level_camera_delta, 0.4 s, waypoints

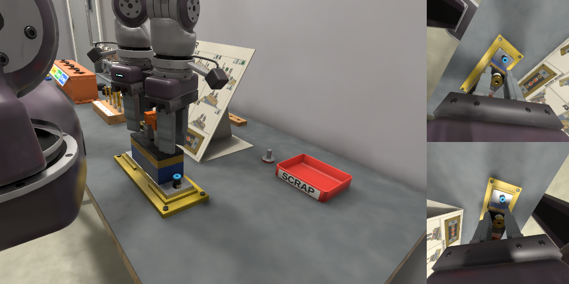R -62 206 438, -1 100 0, -41 0 -91, 30. L -147 206 529, -1 100 1, 40 0 92, 30. Base. Camera 317, 3 42 91, 100 -6 0

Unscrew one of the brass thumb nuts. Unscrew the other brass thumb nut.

R492499493501607500500 L508499506499606499500
